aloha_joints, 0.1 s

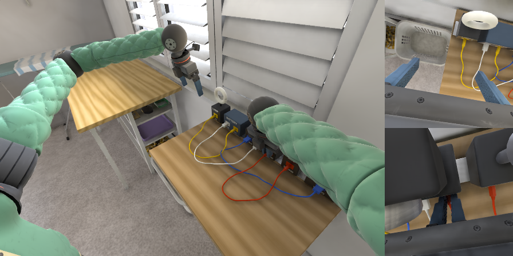R joints 104 5 -110 88 -90 65 -113, 792 227 52, 25 8 -96, 29 -96 0, 10. L joints 126 84 -113 119 89 -91 50, 628 545 201, 20 6 -98, 28 -96 0, 110. Torso joints 539. Camera 459 -151 575, 16 76 -64, 95 -30 -12
[2.191, 1.467, -1.978, 2.072, 1.555, -1.589, 0.873, 1.00, 1.813, 0.084, -1.928, 1.535, -1.571, 1.132, -1.977, 0.09, 0.539]

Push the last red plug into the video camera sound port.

[2.193, 1.469, -1.976, 2.076, 1.555, -1.592, 0.875, 1.00, 1.814, 0.087, -1.930, 1.541, -1.584, 1.122, -1.969, 0.22, 0.539]
